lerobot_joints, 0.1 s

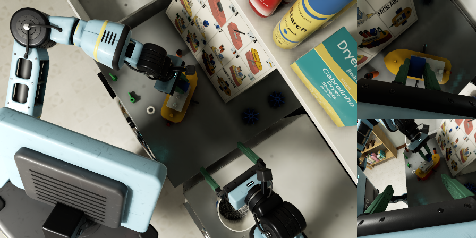R joints 101 43 -30 108 -67 89 -6, 458 -144 318, 5 80 -60, 97 -18 -16, 110. L joints 138 38 -107 103 -75 56 -3, 543 97 119, 19 -40 -90, -90 -43 0, 31. Torso joints 380. Base. Camera 405 -33 1069, 5 6 -100, 73 -69 0
{"right_j1.pos": 101.5, "right_j2.pos": 42.8, "right_j3.pos": -30.0, "right_j4.pos": 108.3, "right_j5.pos": -66.8, "right_j6.pos": 89.3, "right_j7.pos": -5.6, "right_grip.pos": 100, "left_j1.pos": 138.2, "left_j2.pos": 38.3, "left_j3.pos": -107.4, "left_j4.pos": 103.5, "left_j5.pos": -74.9, "left_j6.pos": 55.5, "left_j7.pos": -3.4, "left_grip.pos": 28, "t1.pos": 379.8, "forward.pos": 0.0, "left.pos": 0.0, "turn_left.pos": 0.0}

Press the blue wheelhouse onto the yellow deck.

{"right_j1.pos": 101.5, "right_j2.pos": 42.8, "right_j3.pos": -30.0, "right_j4.pos": 108.3, "right_j5.pos": -66.8, "right_j6.pos": 89.3, "right_j7.pos": -5.6, "right_grip.pos": 100, "left_j1.pos": 137.5, "left_j2.pos": 38.4, "left_j3.pos": -107.7, "left_j4.pos": 103.8, "left_j5.pos": -75.6, "left_j6.pos": 54.9, "left_j7.pos": -3.1, "left_grip.pos": 18, "t1.pos": 379.6, "forward.pos": -0.1, "left.pos": 0.2, "turn_left.pos": 0.0}
